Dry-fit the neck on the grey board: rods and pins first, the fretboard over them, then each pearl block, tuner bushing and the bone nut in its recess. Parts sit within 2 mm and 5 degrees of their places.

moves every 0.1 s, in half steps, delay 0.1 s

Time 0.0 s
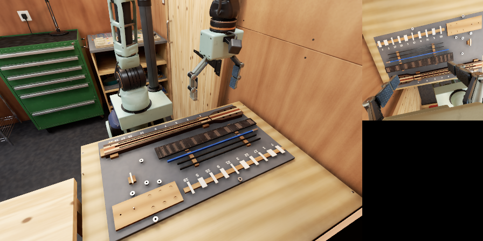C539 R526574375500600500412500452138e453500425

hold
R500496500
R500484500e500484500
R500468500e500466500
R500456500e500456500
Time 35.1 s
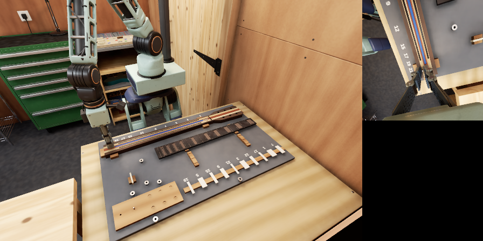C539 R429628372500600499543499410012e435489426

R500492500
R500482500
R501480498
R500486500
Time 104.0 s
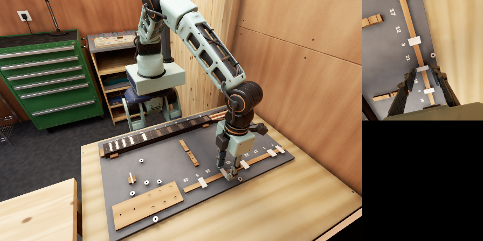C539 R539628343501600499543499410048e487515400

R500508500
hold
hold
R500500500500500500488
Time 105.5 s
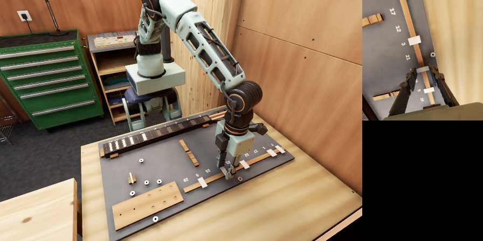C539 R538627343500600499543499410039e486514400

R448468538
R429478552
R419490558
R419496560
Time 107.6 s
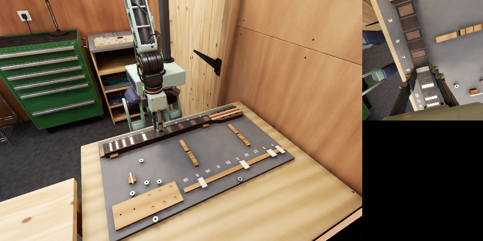C539 R476625390500600499544499410039e456481433

R500504500
R500504500
hold
hold
R498498499
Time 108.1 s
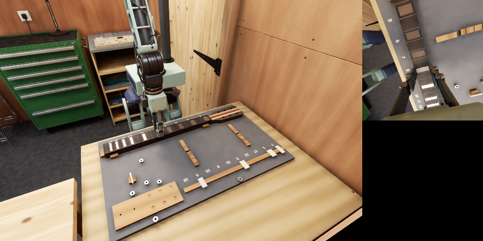C539 R476626389500600499544499410039e456482432

R498494499
R500498500
R500504500
R501506498
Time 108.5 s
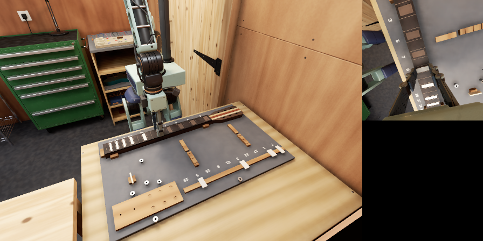C539 R476626389500600499543499410039e456481433

hold
hold
hold
R500502500500500500510
R500502500500500500507
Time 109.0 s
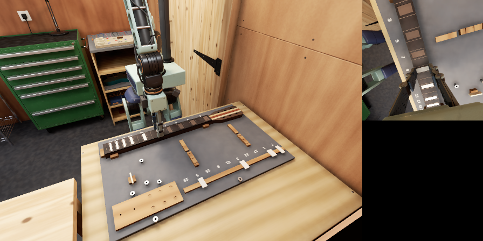C539 R476626389500600499544499410039e456482432

hold
hold
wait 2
R499488502
R504476502
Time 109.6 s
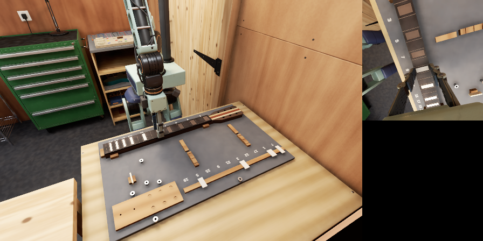C539 R476626389500600499544499410046e456482432

R521468496
R545468492
R571476488
R589486487
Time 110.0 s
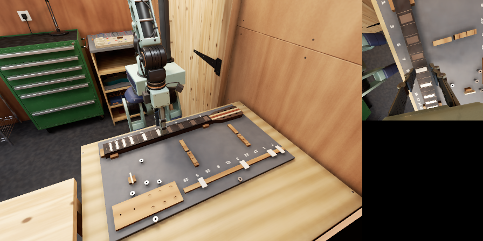C539 R480620389500600499544499410046e458480437

R600496485
R603500484
R603500484
R606500483
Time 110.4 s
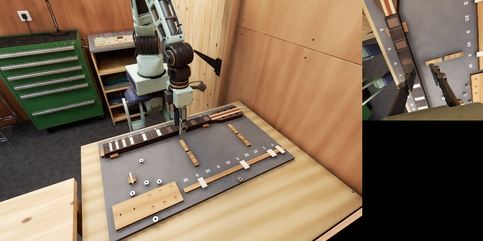C539 R501618386500600499544500410046e465482431

R605500485
R603502484
R603502484
R604500483
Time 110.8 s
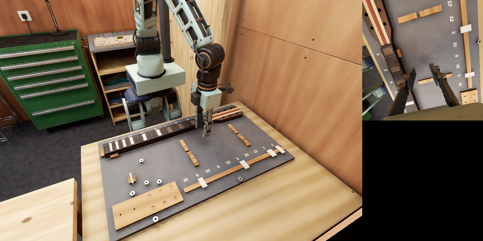C539 R524618382500600500543500410046e475488424

R605500485
R603500484
R603500484
R605500485
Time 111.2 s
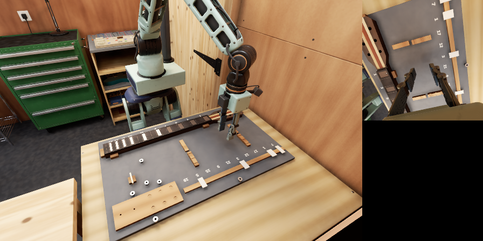C539 R547618379500600500543500410046e488496418

R603502484
R603502484
R605504485
R605506485
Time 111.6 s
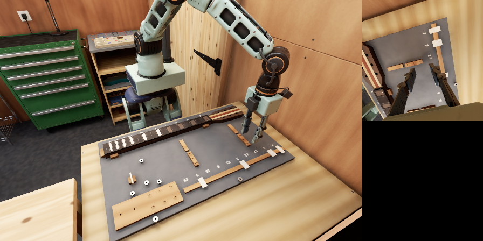C539 R569618376500600500543500410046e502507413

R599512485
R592520484
R573532488
R554536491
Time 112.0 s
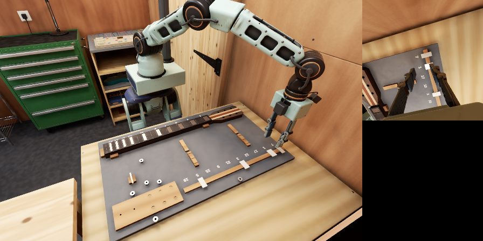C539 R591621373500600500543500410046e517525413

R529532493
R512524497
R503512497
hold
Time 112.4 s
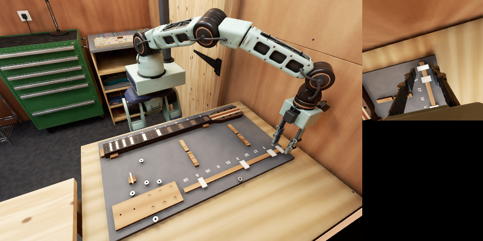C539 R598628371500600500543500410046e524536413

hold
hold
R500506500
R500514500
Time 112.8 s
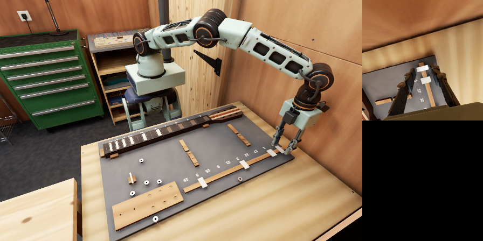C539 R598628371501600500543499410046e524536413

R498514499
R500508500
hold
R500502500
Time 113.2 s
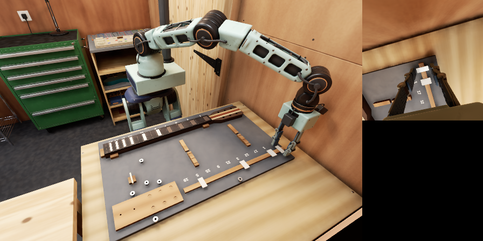C539 R598630371500600500543499410046e524537413

R500500500500500500488
hold
hold
hold
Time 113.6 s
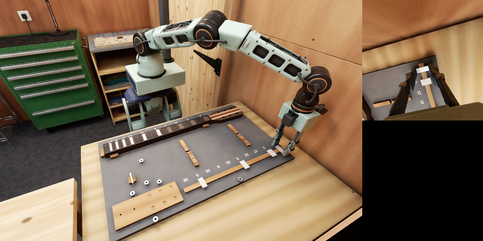C539 R598631371500600500543499410038e524537413

hold
R500500500500500500496
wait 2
R500488500
R498474499
R483460503
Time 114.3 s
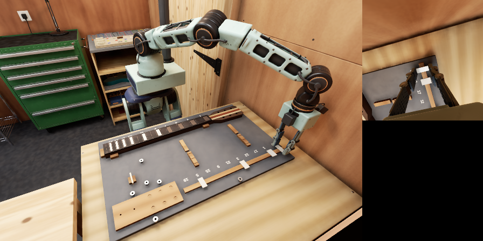C539 R598629371501600500543499410037e524537413

R464458508
R436464511
R413476518e431412493
R401486522e425416497
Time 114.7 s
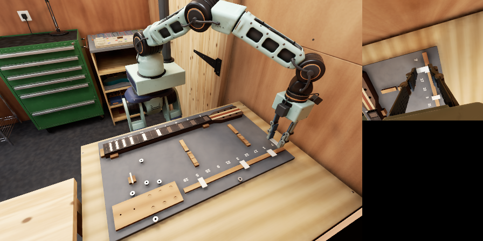C539 R588621373501600499543499410037e517524413

R396494522e429426503
R395500524e432434509
R395500524e437442514
R396500522e438448516
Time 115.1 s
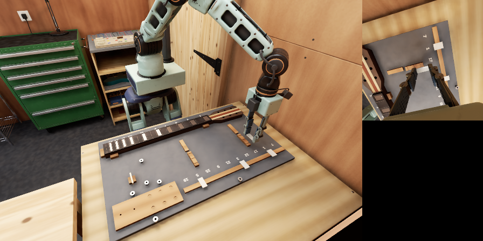C539 R566620378501600499543498410037e500506414

R396500522
R398500523
R396500522
R396500522
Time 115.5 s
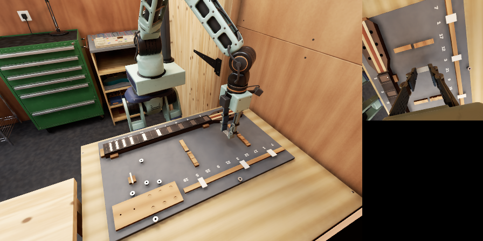C539 R544620383501600499543499410037e487495418

R396500522
R396500522
R396498522
R396500522
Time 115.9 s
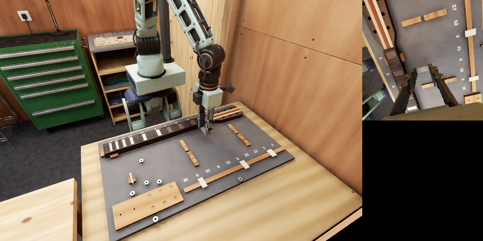C539 R521620387501600499544499410037e475487425

R398502523
R402504520
R408508520
R422514518
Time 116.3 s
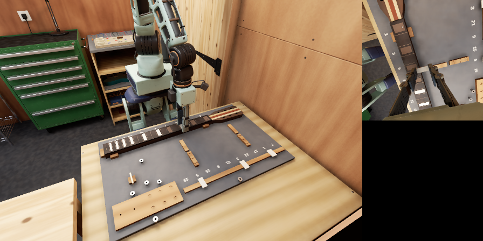C539 R499621392501600499544499410037e465482433

R440516513
R462518507
R479518504
hold
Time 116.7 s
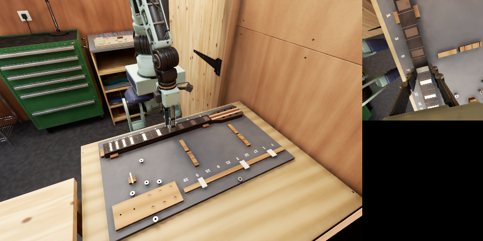C539 R487624395500600499544499410037e461481435

hold
R500500500
hold
hold
R500504500
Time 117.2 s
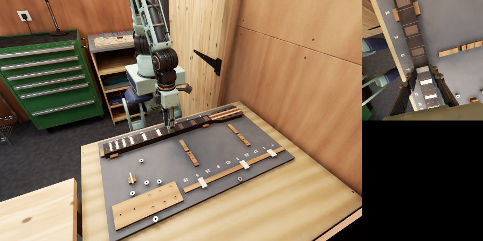C539 R487625395500600499544499410037e461481434

R500506500
hold
hold
R500502500500502500510
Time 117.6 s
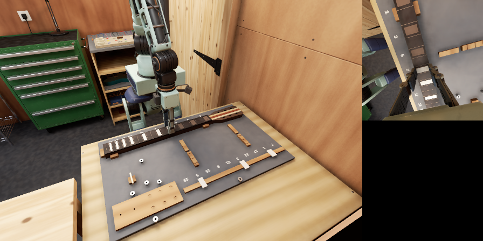C539 R487626395500600499544499410037e461481433

R500502500500502500507
R500502500500500500500
hold
hold
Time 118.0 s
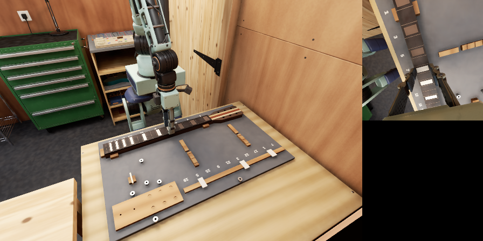C539 R487626394500600499543499410044e461481433

hold
R500488500
R502476496
R512472479
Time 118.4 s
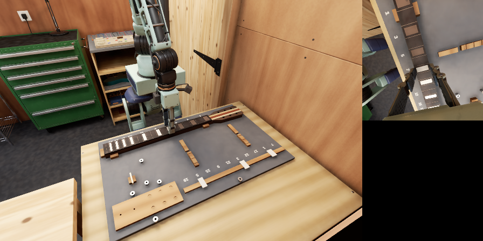C539 R487624394500600499543499410044e461481434

R524476456
R534484432
R543490416
R548496407
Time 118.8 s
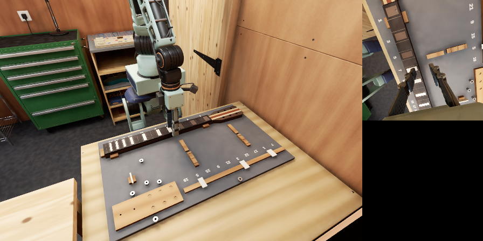C539 R493620383500600499543500410044e461482432

R548500405
R548502407
R550502406
R550502406
